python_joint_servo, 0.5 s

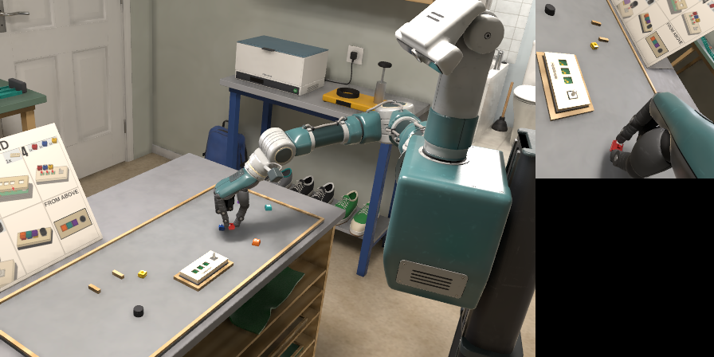R joints 61 74 -74 117 65 -48 21, 495 -227 69, 0 1 -100, 89 45 0, 5, tips 15 29 125, 16 53 126, 6 45 65, -10 41 59, -22 41 53. Torso joints 660. Base. Camera 90 878 762, 25 -87 -43, -95 -31 8
arm.servo_j([1.065, 1.285, -1.294, 2.039, 1.131, -0.832, 0.375])
arm.gripper.move(0.005)
arm.move_thumb(0.015, 0.029, 0.125)
arm.move_index(0.016, 0.053, 0.126)
arm.move_middle(0.006, 0.045, 0.065)
arm.move_ring(-0.010, 0.041, 0.059)
arm.move_little(-0.022, 0.041, 0.053)
torso.move(0.660)
base.move(0.000, 0.000, 0.000)

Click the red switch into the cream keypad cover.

arm.servo_j([1.038, 0.802, -1.279, 2.127, 0.569, -1.513, 1.327])
arm.gripper.move(0.000)
arm.move_thumb(0.016, 0.039, 0.123)
arm.move_index(0.017, 0.046, 0.124)
arm.move_ring(-0.011, 0.042, 0.059)
arm.move_little(-0.021, 0.040, 0.053)
